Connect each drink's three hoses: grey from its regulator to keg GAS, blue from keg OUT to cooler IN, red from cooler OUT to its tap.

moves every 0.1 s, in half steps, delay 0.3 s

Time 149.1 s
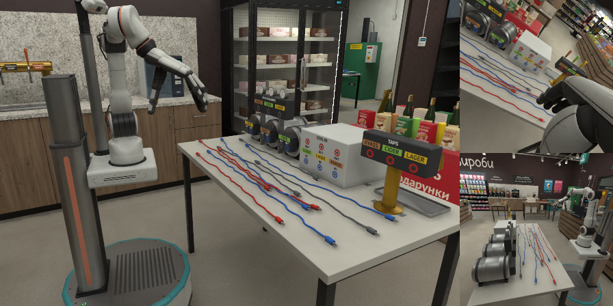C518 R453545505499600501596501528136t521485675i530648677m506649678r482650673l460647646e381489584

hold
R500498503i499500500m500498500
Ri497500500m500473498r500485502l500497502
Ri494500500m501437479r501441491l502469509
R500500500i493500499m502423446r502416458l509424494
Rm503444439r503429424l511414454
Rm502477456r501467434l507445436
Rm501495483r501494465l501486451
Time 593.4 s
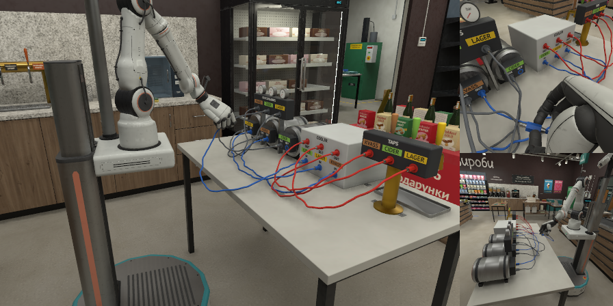C518 R495591632516583554582519446001t525550654i526581656m509564588r485561579l469560572e411457558

R591524459502528506500
R591546477502528506500
R586562492502526506500
R578572504502524506500
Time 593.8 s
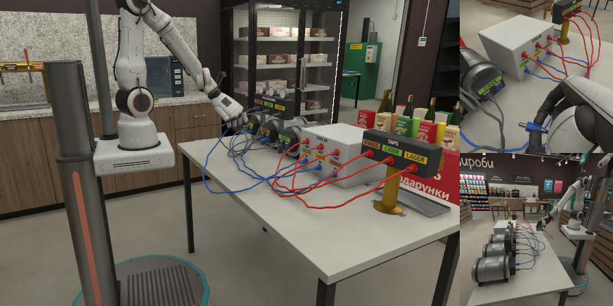C518 R512590620521583553569526433001t525550654i526581656m509564588r485561579l469560572e416458560

R573574511501522504500
R573578514503522503500
R573578514503522503500
R574572516503520503500
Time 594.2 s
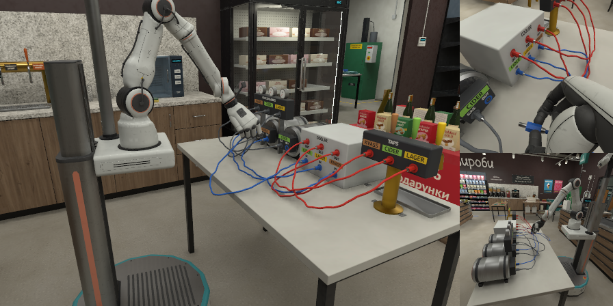C518 R530605620525583551555531422001t525550654i526581656m509564588r485561579l469560572e437465574

R578562520503516503500
R572548522503514503500
R555528521
R536512517500504500500
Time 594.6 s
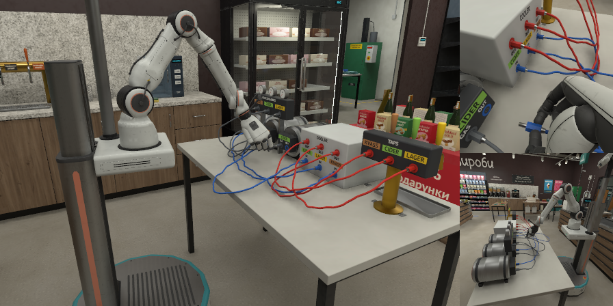C518 R547621624529582549543535416001t525550654i526581656m509564588r485561579l469560572e455479584

hold
R503498500t504527485i506473483
Rt503525487i505476485
Rt502521490i504479488m500501498r500501498l500500499
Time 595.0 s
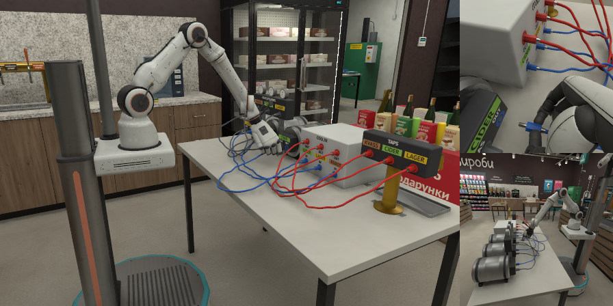C518 R556626627529583548539535415001t525550654i526581656m509564588r485561579l469560572e461486587

Rt502517493i504483492r500502498l500501498
R505498503500502500500t501513494i502486493m500500499r500501499l500500499
R520496511498506501500t502514494i500486493m500499501l501500501
R530496516498506501500
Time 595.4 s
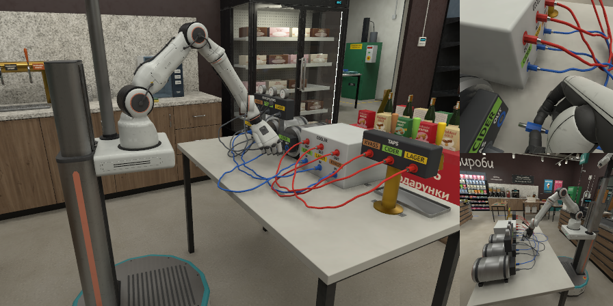C518 R556626627530583548539535415002t524550654i529581657m509565587r486562578l468560571e461486587

R530496516t503516492i502485492r500499501l501499501
R523496512500502500500t504519491i503482490m500500501
R516496507t503515493i503486493
R508498503t503516492i503485492
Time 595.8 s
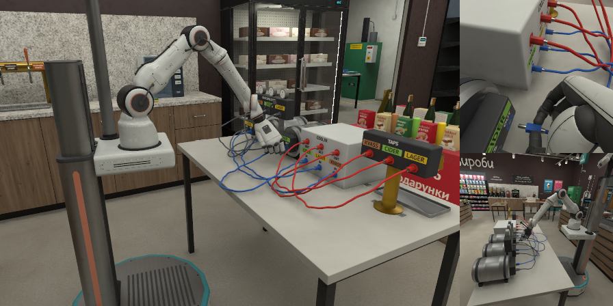C518 R561625631531583546536535413002t524549655i526580657m509564588r486562578l468560571e463489589

R504498502t503515493i502487493
R504498502
R508498503t504516493i503485492
R512496505t504519491i504482490l501500501
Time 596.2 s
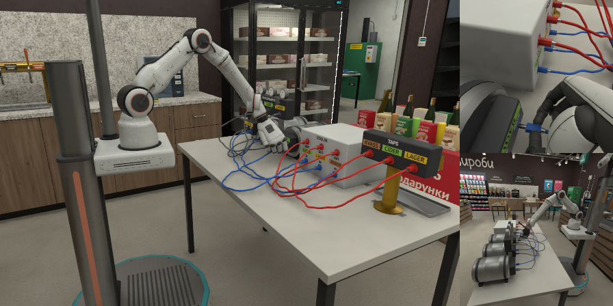C518 R564625632531583546535535413002t524549654i526581657m509564588r486561579l469559571e464491590

R514496507t505522490i504479488
R515496508t506524488i502477486
Rt508526487i500474483
Rt508529484i504472481
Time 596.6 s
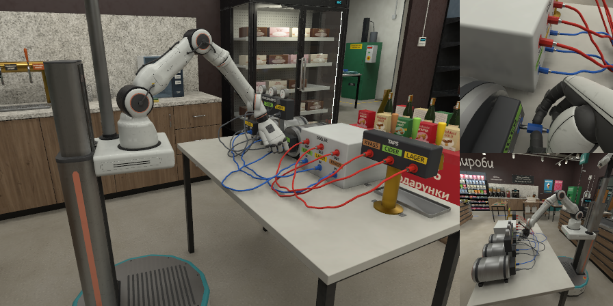C518 R565625632531583546535535413001t521550653i531581657m509564588r486561579l469559572e465492590

Rt509529484
R500496500
hold
hold
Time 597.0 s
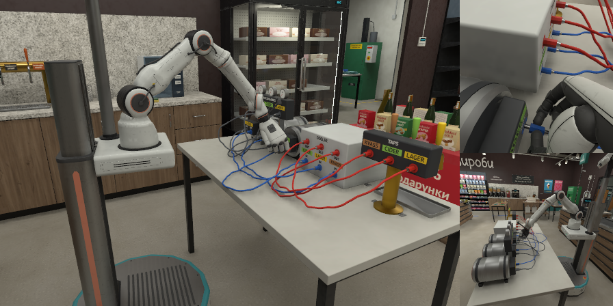C518 R566625633531583546535535413000t522551654i526581657m509564588r486561579l469559572e465493591

R507496505501504502500
R511496509500508503500
R513496510498510504500
R516494513500510503500
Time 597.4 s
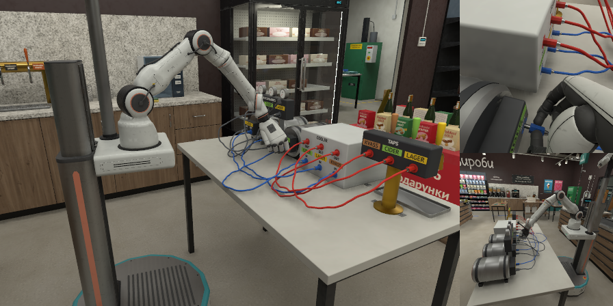C518 R566625633531583546535535413000t522551654i526581657m509564588r486561579l469559572e465492590

R517494514500508503500t507528485
R516496513500508503500
R516496513
hold
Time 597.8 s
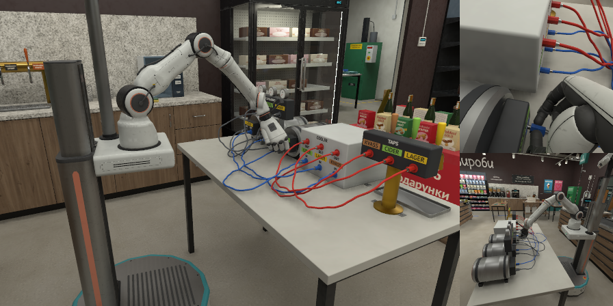C518 R568625634532585542527534410000t523551654i526581657m509564588r486561579l469559572e466495592

R509500508502498499500
R505500503502494496500
R501502502502492496500
R499502498502492499500
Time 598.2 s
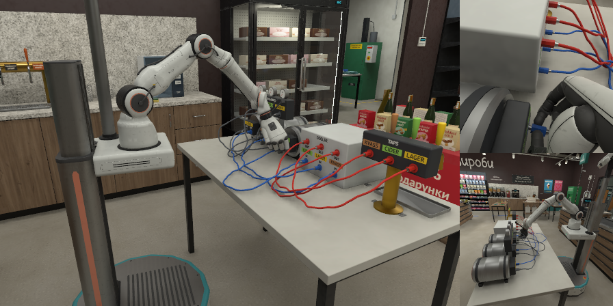C518 R568625634532585542525534410000t521551653i526581657m509564588r486561579l469559572e467496593

R499500498500494500500
hold
hold
R505498503500504500500
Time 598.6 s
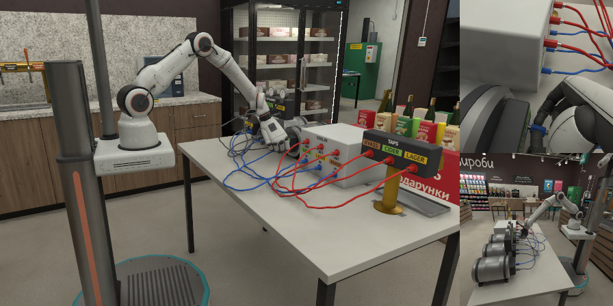C518 R568625634532584544531535411000t523551654i526581657m509564588r486561579l469559572e466494592

R510496505500508503500
R515494508500510503500
R519494513500510503500
R518494511501508502500
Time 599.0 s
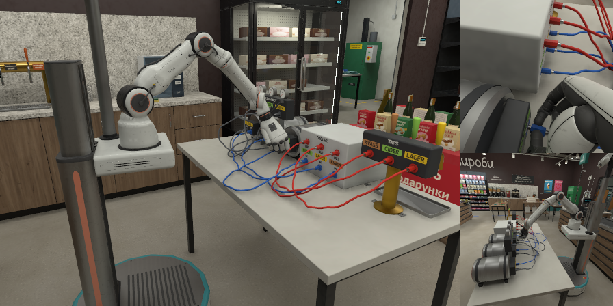C518 R568625634532585543528534410000t522551654i526581657m509564588r486561579l469559572e466495592

R516496510
R508498503502496499500
R499498498502492496500
R496500495502490496500
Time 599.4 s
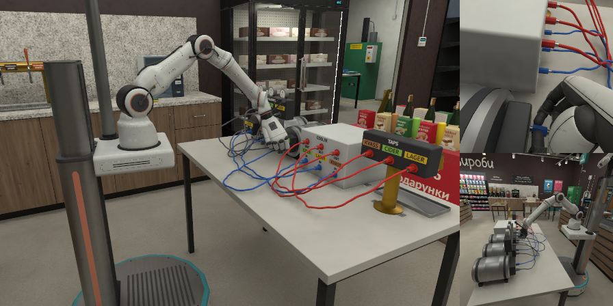C518 R569624634533585541523535409000t520551653i526581657m509564588r486561579l469559572e467497593

R492502494502490496500
R492500494
R493500495500498500500
hold
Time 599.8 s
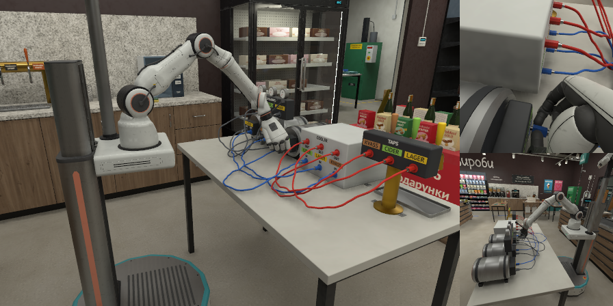C518 R569625634532584544530535411000t522551654i526581657m509564588r486561579l469559572e466495592

hold
Rt504522488i504478486
Rt501508497i501492496
Rt500499500i499500500
Rt500498500i499501500
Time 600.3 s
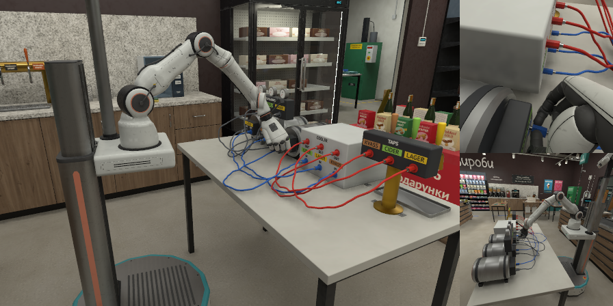C518 R569625634531584544531535412000t522551654i526581657m509564588r486561579l469559572e466494591

Rt500498500i500502500
Rt499498500i500502500
Rt500495500i500507499m500499503r500499502l500499502
Rt501494500i499508499m500499508
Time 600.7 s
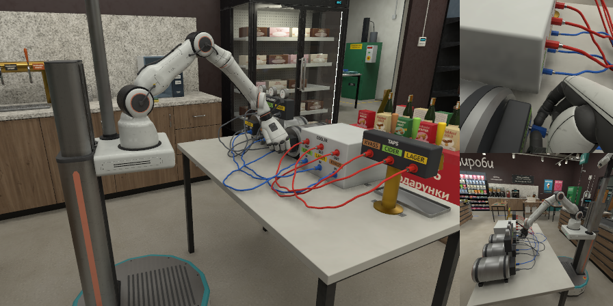C518 R568624634531584544531535412003t523549654i525582658m509564588r486561579l469559572e466494591

Ri499505499m500499508r500497508l501497507
Rt501500500i499501500m499500509r500498505l501498505
R497498497i500499500m499499508r500496506l501498508
R485500492500494497500t501502500i500499500m500500503r500499507
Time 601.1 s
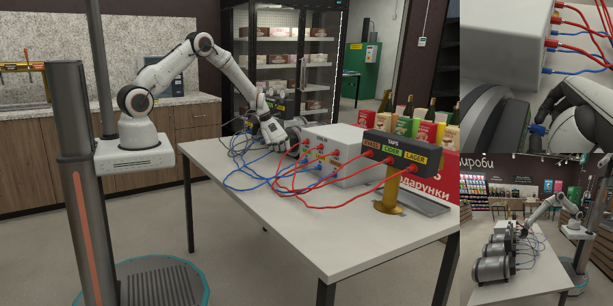C518 R568625634532584544531535412011t523544654i525590657m509563594r486560581l468558574e466494591

R474502485502490496500t501504500i501497500m500499505r500499507l501499505
R467502481503488495500t501504500i501495500r500501505l501500503
R470500481503488495500i500495500
R480500486t500503500i500495500
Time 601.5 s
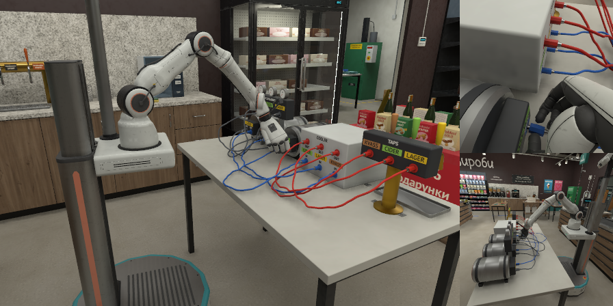C518 R566625633531584545534534413010t524545654i525590657m509562601r486556591l469555582e465492590

R492498494i500495500
R499498498500500500500t500502500i501494499
Rt500503500i501494499
Rt500503500i501495500
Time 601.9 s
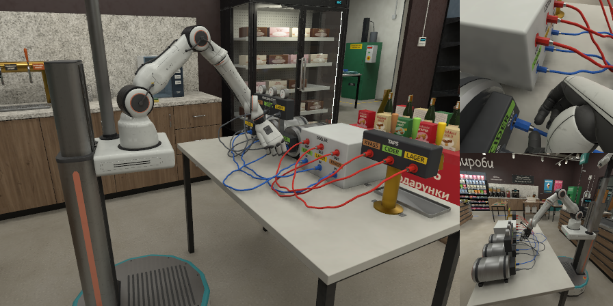C518 R561626630531582549541535416002t525549654i525584657m509561605r486557594l470555585e463488588

Rt499504500i500495500
Rt500504500i500495500
Rt500505500i500495499
R504498502t500505499i500498499
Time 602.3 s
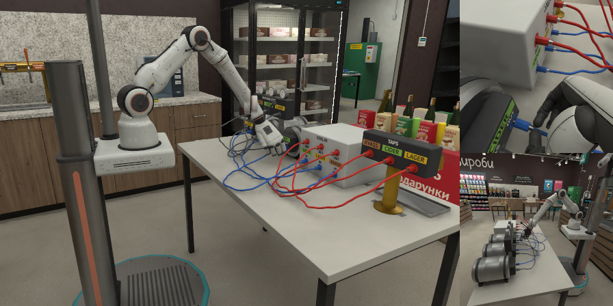C518 R561626630530582548541535416000t525552655i526578657m509561605r486557594l470555585e463488588

R510496505t500505497i501495497m500501500r500500499l500500499
R514496507t501505497i501494497m500501498r500500498l500500498
R518496508m500500497r500500497l500500497
R519496510
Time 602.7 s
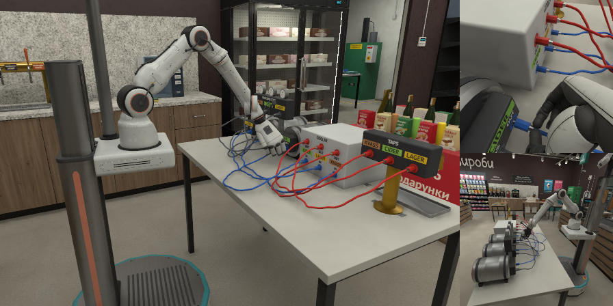C518 R561626631530582548540535415000t523553656i526577658m509561605r486557594l470555585e463489589

R523494515
R528492518m500500499r500501499l501501499
R533492519
R535492520m500500499
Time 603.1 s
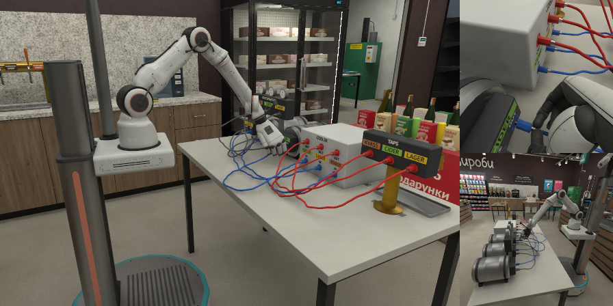C518 R562626631530582548540535415000t522553654i526576656m509562602r486557591l469555582e464490589

R536492517t503506498i501494498m500500499r500500499
R536492517
R534492515t503507498i501493498m500500498l500500499
R527492513
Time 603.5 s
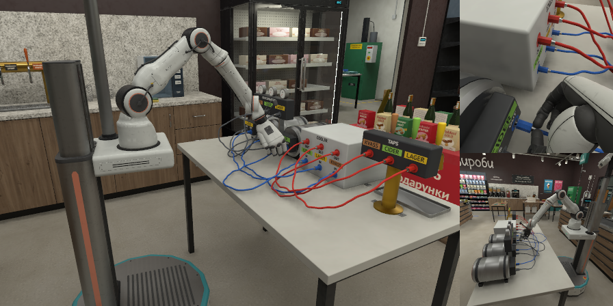C518 R562626631530583547540534415000t522553654i526576656m509562602r486558590l470556581e464491589

R519490510t503509498i501492498r499500498l500500499
R512492508
R505492506t504510497i502491496m500500499
R505494503
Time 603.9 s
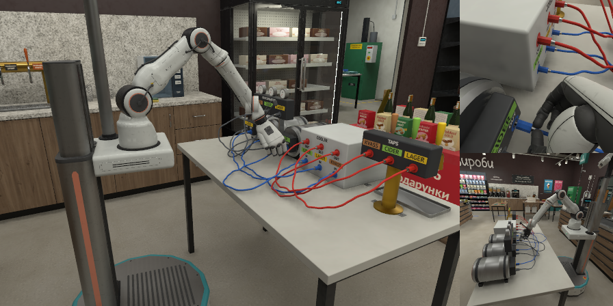C518 R562626630531582548540534415000t522553654i526576656m509562600r486558589l470556580e464490589

R507496505t504511495i502490494r500501499l501500499
Ri502489494m500500499
Rt504512495
Ri502488494m500500499r500500499l500500499
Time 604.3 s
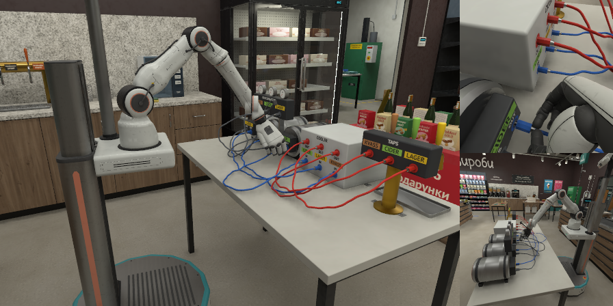C518 R562626630531582548540535415000t522553655i527576657m509562599r486558588l469557580e464489589

R511492506t504513494
R515490511i502487493m500500499
R519490513t505514493r500501499
R524488516i503486492m500500499
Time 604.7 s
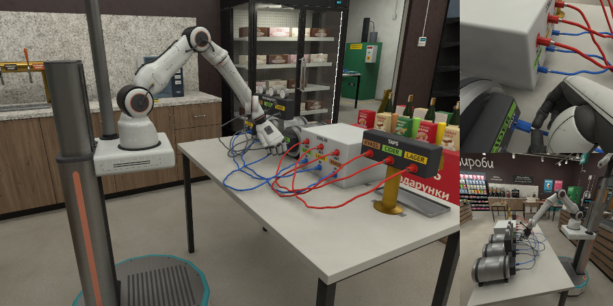C518 R562626631530582548540535415000t521554655i526576657m509562598r486558587l470557579e464489589

R528488518t505515493i503485492r500501499l501501499
R534488521t505516493m500500499
R538486526t505516492i503484491r500500499
R542486527t505517492m500501499
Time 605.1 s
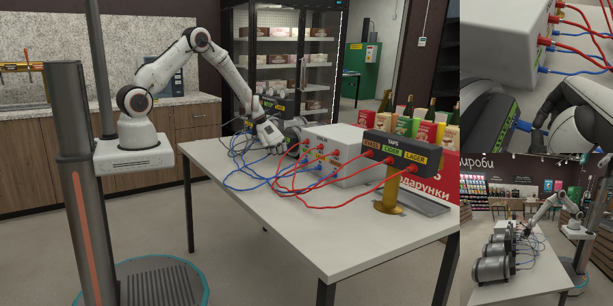C518 R562626631530583547540534415000t521554654i527576656m510562597r486559586l469557578e464490589

R540486529
R540484531
R540484529t506518491i504482491m499500499r500501499l500500499
R542486524
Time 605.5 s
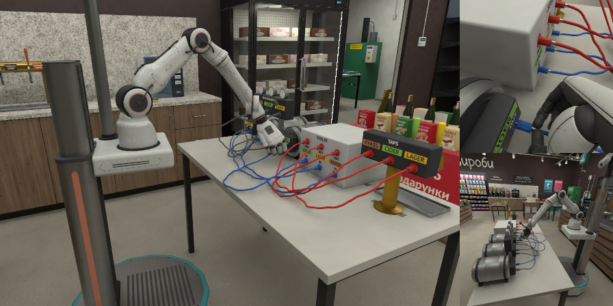C518 R563626631530583547540534415000t521554654i526576656m510563596r486559585l470558577e464491589

R544486523
R544486523t506520491i504481490m500500499r499500499l501500499
R545488522
R544488520t506521490i504480489m500500499r500500498
R536488517
